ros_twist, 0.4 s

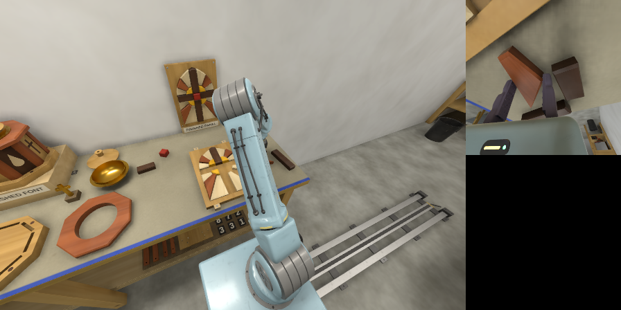R 514 -182 868, 0 0 -100, 96 -27 0, 45. Base. Head -22 45. Camera 15 154 1457, 66 -27 -71, -38 -92 0

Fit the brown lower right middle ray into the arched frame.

twist: {linear: {x: 0.000, y: 0.000, z: 0.010}, angular: {x: 0.00, y: 0.00, z: 0.00}}
gripper: {position: 0.040}
cmd_vel: {linear: {x: 0.000, y: 0.000}, angular: {z: 0.000}}
head: {pan: 0.00, tilt: 0.00}
